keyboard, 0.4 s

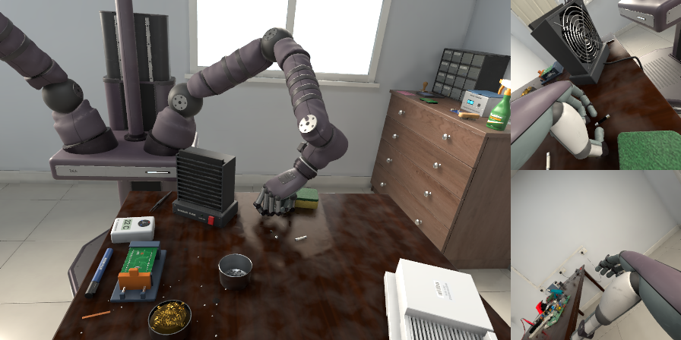R -647 308 482, 86 13 -49, -48 -10 -87, 114, tips 15 -24 137, 21 109 141, 4 109 141, -13 110 136, -28 111 118. L 85 490 759, -3 100 8, 95 0 32, 10, tips 16 -23 122, 16 -61 123, 7 -35 80, -8 -32 70, -22 -32 63. Camera 486, 3 42 90, 100 -6 0

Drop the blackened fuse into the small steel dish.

L> x7 thumb 0 -6 -1 index 0 4 1
